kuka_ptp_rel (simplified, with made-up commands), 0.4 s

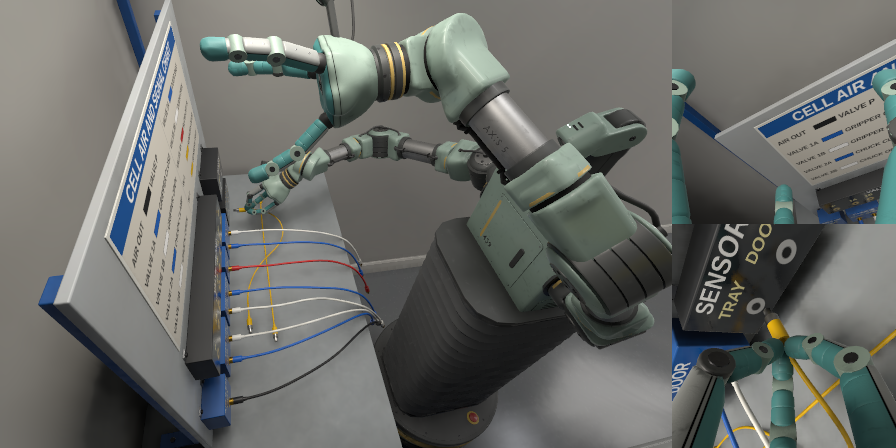R joints 58 56 -60 88 63 -55 -134, 687 -400 930, 77 5 -64, -64 -4 -77, 1, tips 0 -9 146, 10 4 145, -5 2 147. L joints 139 11 -95 67 -139 82 -51, 655 40 1536, 98 0 -17, 0 -100 0, 142, tips 0 82 147, 71 -41 147, -71 -41 147. Torso joints 360. Base. Camera 639 403 1732, -19 -65 -74, -98 20 8

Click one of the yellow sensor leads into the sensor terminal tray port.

R: PTP_REL {A1 0.12, A2 0.28, A3 -0.77, A4 -3.77, A5 6.07, A6 7.81, A7 -13.91}
R: GRIP(0.0)
L: PTP_REL {A1 0.00, A2 0.06, A3 0.00, A4 0.05, A5 0.00, A6 -0.01, A7 0.01}
